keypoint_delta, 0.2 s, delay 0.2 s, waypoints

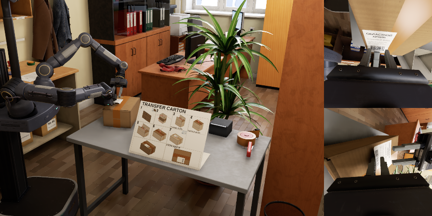R -312 787 2056, 13 64 76, 10 -77 63, 11. L -300 766 2119, -12 71 -70, 99 0 -17, 36. Base. Camera 932, 1 37 93, 100 -2 0

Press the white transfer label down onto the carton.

R496486481502504496504497501 L496502470498500499499501501 B500500500
